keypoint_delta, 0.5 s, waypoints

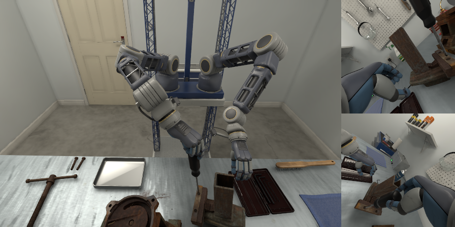R 70 400 366, 19 98 -3, 77 -17 -62, 14, tips 15 21 104, 12 58 105, 5 38 53, -9 36 47. L 237 536 395, -8 90 -42, -8 42 91, 30, tips 13 -18 105, 18 -61 105, 3 -60 105, -10 -61 102. Camera 667, 0 57 82, 100 0 0

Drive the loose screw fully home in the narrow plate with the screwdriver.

R499503499508498487493502518t502534485i506467484m500500500r500500500 L499500500500502504501498496t500500499i500499500m500500500r500500500
